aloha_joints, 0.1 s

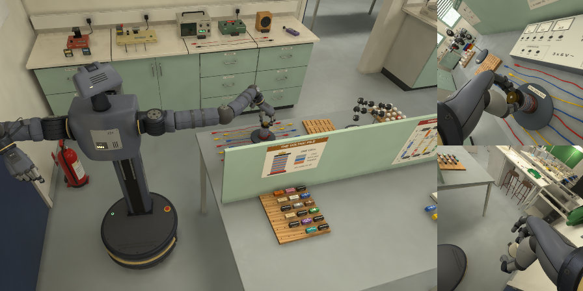R joints 120 76 -79 129 -64 77 -150, 357 -203 359, -12 17 -98, 82 57 0, 40, tips 15 9 116, 15 85 117, 7 43 74, -10 40 66, -22 39 59. L joints 84 91 103 53 -58 -78 -82, -140 844 128, 0 0 -100, -39 -92 0, 25, tips 16 -25 125, 24 -64 126, 7 -66 126, -9 -41 57, -22 -40 52. Torso joints 713. Base. Camera 1147 358 1238, -71 11 -70, 13 99 3
[1.469, 1.594, 1.794, 0.917, -1.007, -1.354, -1.439, 0.26, 0.016, -0.025, 0.125, 0.024, -0.064, 0.126, 0.007, -0.066, 0.126, -0.009, -0.041, 0.057, -0.022, -0.040, 0.052, 2.088, 1.327, -1.373, 2.248, -1.118, 1.349, -2.624, 0.42, 0.015, 0.009, 0.116, 0.015, 0.085, 0.117, 0.007, 0.043, 0.074, -0.010, 0.040, 0.066, -0.022, 0.039, 0.059, 0.713, 0.000, 0.000, 0.000]

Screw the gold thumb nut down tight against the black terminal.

[1.459, 1.507, 1.776, 1.041, -0.996, -1.263, -1.292, 0.33, 0.016, -0.021, 0.125, 0.024, -0.069, 0.126, 0.007, -0.070, 0.126, -0.009, -0.040, 0.058, -0.021, -0.040, 0.051, 2.085, 1.325, -1.375, 2.244, -1.120, 1.347, -2.626, 0.42, 0.015, 0.009, 0.116, 0.015, 0.085, 0.117, 0.007, 0.044, 0.073, -0.010, 0.041, 0.066, -0.022, 0.039, 0.059, 0.713, 0.000, 0.000, 0.000]
